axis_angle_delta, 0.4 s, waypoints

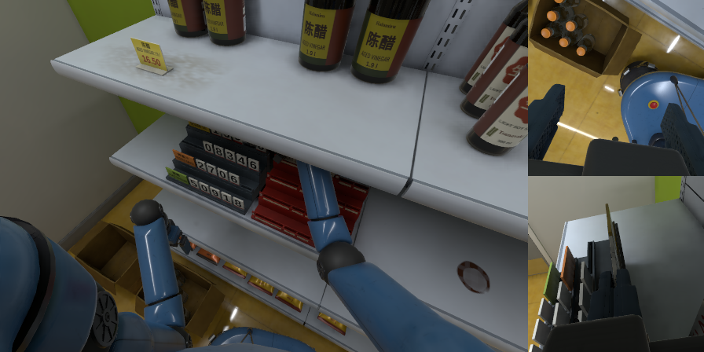R 633 220 1095, 26 90 -34, 96 -28 0, 4. L 350 386 786, 0 0 -100, 7 -100 0, 94. Base. Head 13 51. Camera 105 17 1556, 62 14 -78, 22 -98 0

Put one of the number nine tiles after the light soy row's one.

right position: -1.6 -3.4 2.0; rotation: 0.91 -0.41 -0.11 1.7; gripper: 0.0
left position: 0.0 0.0 0.0
base: 0.0 0.0 0.0
